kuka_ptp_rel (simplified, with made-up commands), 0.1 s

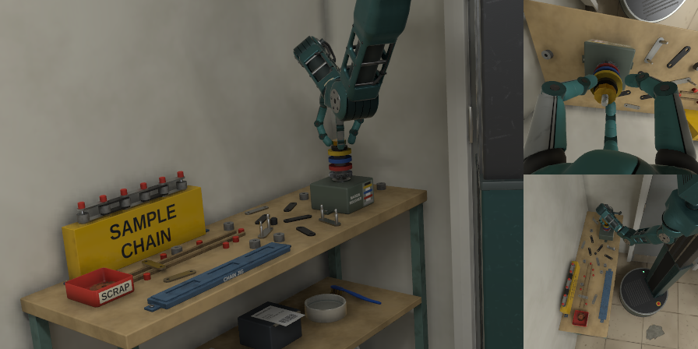R joints 60 31 86 -41 -104 -114, 255 -439 177, 0 0 -100, 77 64 0, 48, tips 0 -32 152, 29 17 153, -28 16 153. Torso joints 811. Base. Camera -13 1513 571, 23 -94 -23, -97 -22 -8

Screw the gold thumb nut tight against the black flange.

PTP_REL {A1 0.48, A2 -1.14, A3 2.19, A4 2.66, A5 3.50, A6 -5.86}
GRIP(9.6)
SET_thumb({thumb_x 0.0, thumb_y 21.1, thumb_z -6.0})
SET_index({index_x -21.9, index_y -12.7, index_z -9.0})
SET_middle({middle_x 22.7, middle_y -12.0, middle_z -9.4})
